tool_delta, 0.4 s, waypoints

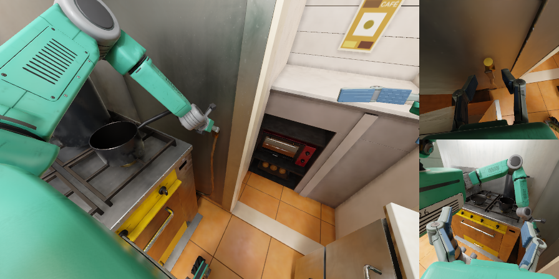R 220 107 178, -98 15 9, 11 16 98, 116. L 11 457 587, 35 71 61, 87 0 -50, 49. Base. Head 30 42. Camera 1382, 0 67 74, 100 0 0

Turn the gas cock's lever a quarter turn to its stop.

R500500500500500500500 L499501535500501500500 B500500500 E498501
